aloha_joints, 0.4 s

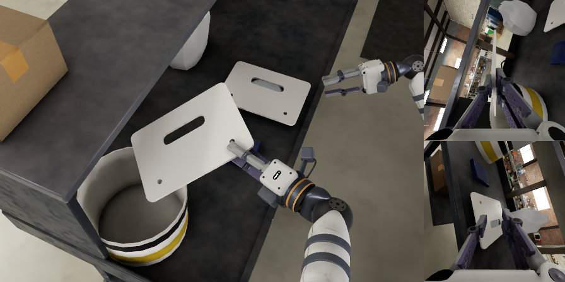R joints 20 46 -126 93 101 79 -118, 422 -509 120, 85 43 -31, 43 -23 87, 30. L joints 155 14 70 112 31 62 40, 551 -74 297, 91 -37 -17, -29 -29 -91, 6. Torso joints 322. Camera 419 351 962, 23 -52 -82, -91 -41 1
[2.702, 0.251, 1.223, 1.952, 0.542, 1.083, 0.696, 0.05, 0.353, 0.809, -2.205, 1.623, 1.756, 1.372, -2.061, 0.25, 0.322]

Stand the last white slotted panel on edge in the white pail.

[2.691, 0.350, 1.346, 1.970, 0.662, 1.119, 0.637, 0.00, 0.424, 0.760, -2.288, 1.423, 1.787, 1.412, -2.512, 0.25, 0.323]
